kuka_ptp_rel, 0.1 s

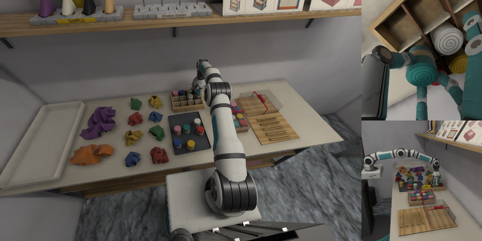R joints 8 70 40 1 63 -8, 820 -98 107, 10 0 -99, 99 0 10, 45, tips 0 -31 146, 90 -29 145, 19 24 147, -18 25 146, -100 -32 140. Torso joints 737. Base. Camera 17 175 854, 58 -9 -81, -16 -99 0

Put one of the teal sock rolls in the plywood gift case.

PTP_REL {A1 0.01, A2 0.91, A3 -0.11, A4 0.01, A5 -0.81, A6 -0.03}
GRIP(30.4)
SET_index({index_x -0.9, index_y 0.1, index_z 0.1})
